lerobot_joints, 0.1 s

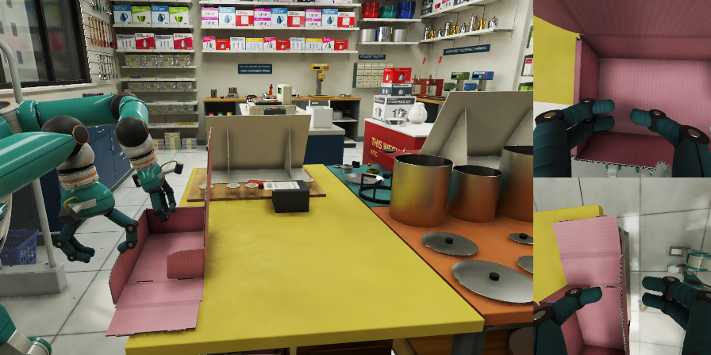R joints 86 67 -49 121 -97 98 71, 464 -187 919, 16 1 -99, -99 -1 -16, 48, tips 0 -33 129, 12 32 131, -12 32 130. L joints 113 43 -81 98 -101 86 -9, 539 46 899, 26 9 -96, 3 -100 -9, 18, tips 0 19 129, 12 -17 131, -12 -17 131. Torso joints 415. Base. Camera 714 -809 1254, 9 95 -29, 100 -10 0
{"right_j1.pos": 86.1, "right_j2.pos": 67.1, "right_j3.pos": -48.9, "right_j4.pos": 120.9, "right_j5.pos": -97.3, "right_j6.pos": 97.6, "right_j7.pos": 70.6, "right_grip.pos": 38, "right_thumb_x.pos": 0.0, "right_thumb_y.pos": -33.2, "right_thumb_z.pos": 129.4, "right_index_x.pos": 11.5, "right_index_y.pos": 32.0, "right_index_z.pos": 130.6, "right_middle_x.pos": -11.5, "right_middle_y.pos": 32.1, "right_middle_z.pos": 130.5, "left_j1.pos": 112.7, "left_j2.pos": 43.3, "left_j3.pos": -81.1, "left_j4.pos": 97.7, "left_j5.pos": -100.6, "left_j6.pos": 86.0, "left_j7.pos": -9.0, "left_grip.pos": 14, "left_thumb_x.pos": 0.0, "left_thumb_y.pos": 18.6, "left_thumb_z.pos": 129.1, "left_index_x.pos": 11.5, "left_index_y.pos": -17.1, "left_index_z.pos": 130.7, "left_middle_x.pos": -11.5, "left_middle_y.pos": -16.5, "left_middle_z.pos": 130.7, "t1.pos": 414.6, "forward.pos": 0.0, "left.pos": 0.0, "turn_left.pos": 0.0}

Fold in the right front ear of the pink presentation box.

{"right_j1.pos": 86.1, "right_j2.pos": 67.2, "right_j3.pos": -48.9, "right_j4.pos": 120.9, "right_j5.pos": -97.3, "right_j6.pos": 97.5, "right_j7.pos": 70.6, "right_grip.pos": 38, "right_thumb_x.pos": 0.0, "right_thumb_y.pos": -33.8, "right_thumb_z.pos": 129.0, "right_index_x.pos": 11.5, "right_index_y.pos": 32.4, "right_index_z.pos": 130.4, "right_middle_x.pos": -11.5, "right_middle_y.pos": 31.9, "right_middle_z.pos": 130.4, "left_j1.pos": 109.5, "left_j2.pos": 41.4, "left_j3.pos": -82.9, "left_j4.pos": 96.8, "left_j5.pos": -103.8, "left_j6.pos": 83.5, "left_j7.pos": -7.9, "left_grip.pos": 15, "left_thumb_x.pos": 0.0, "left_thumb_y.pos": 18.4, "left_thumb_z.pos": 129.1, "left_index_x.pos": 11.5, "left_index_y.pos": -17.5, "left_index_z.pos": 130.7, "left_middle_x.pos": -11.5, "left_middle_y.pos": -17.2, "left_middle_z.pos": 130.6, "t1.pos": 414.5, "forward.pos": 0.0, "left.pos": 0.1, "turn_left.pos": 0.0}
